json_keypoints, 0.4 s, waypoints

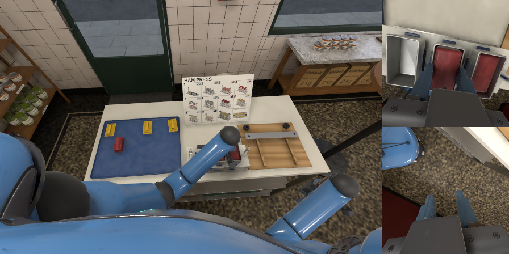R 316 -444 982, 0 0 -100, 87 -49 0, 40. L 451 -61 1013, 17 5 -98, 24 -97 0, 45. Base. Camera 99 13 1744, 54 10 -84, 19 -98 0
{"right": {"points": [316.2, -443.5, 1101.5, 290.3, -429.1, 981.5, 342.3, -458.3, 981.6]}, "left": {"points": [431.1, -66.3, 1130.8, 459.2, -92.5, 1012.6, 443.5, -29.1, 1012.8]}, "base": [0.0, 0.0, 0.000]}

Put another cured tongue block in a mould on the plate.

{"right": {"points": [316.0, -443.5, 1101.6, 290.1, -429.1, 981.5, 342.2, -458.3, 981.7]}, "left": {"points": [430.6, -66.3, 1131.3, 460.6, -99.7, 1013.0, 441.4, -22.0, 1013.3]}}
